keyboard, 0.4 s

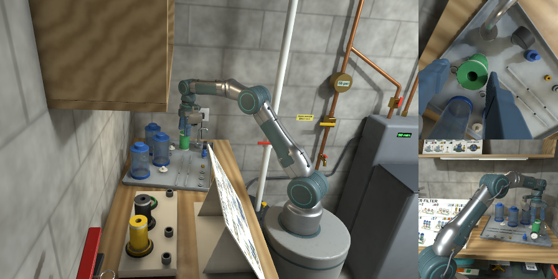R -74 611 1363, 1 100 0, 45 0 -90, 64. Base. Camera 720, 3 42 91, 100 -7 0

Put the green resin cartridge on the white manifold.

> a1 f34 w2
